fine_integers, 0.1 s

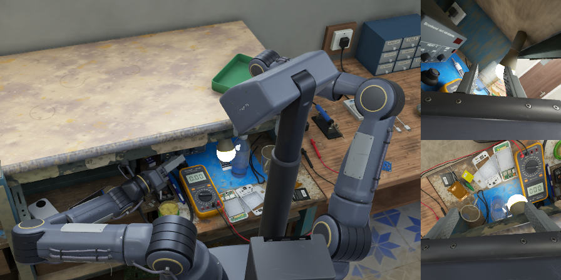R 442 -54 265, 0 0 -100, 0 100 0, 110. L 479 173 123, 59 -79 16, -65 -35 68, 42. Camera -666 215 1230, 74 -9 -67, -9 -100 4
44204,-5443,26545,-22,-31395,18,11000,47913,17294,12288,15167,-1337,11869,4200

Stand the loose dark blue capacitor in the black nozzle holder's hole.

done
